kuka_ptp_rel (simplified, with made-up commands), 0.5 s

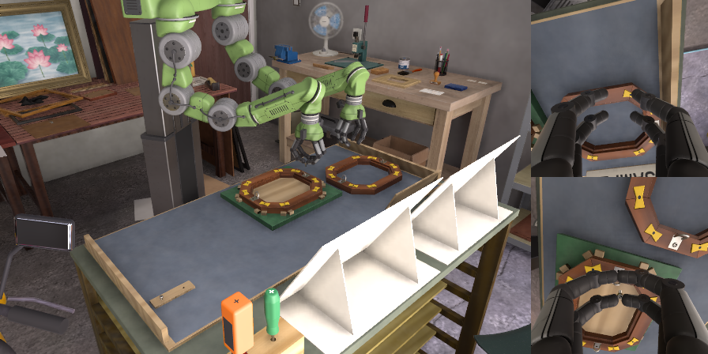R joints -11 -11 70 54 116 151 140, 501 -122 979, -1 -1 -100, 98 -22 0, 0, tips 19 -8 130, 18 5 130, -18 10 131, -18 -9 131. L joints -10 32 18 65 115 154 -7, 609 102 985, 0 -1 -100, 67 75 0, 32, tips 19 24 146, 18 -24 147, -18 -24 147, -18 24 147. Torso joints 776. Base. Camera 835 -1450 1633, -31 83 -46, 94 34 -2

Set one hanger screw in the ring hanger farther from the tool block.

R: PTP_REL {A1 -1.27, A2 2.95, A3 -9.33, A4 4.03, A5 5.16, A6 -5.99, A7 5.81}
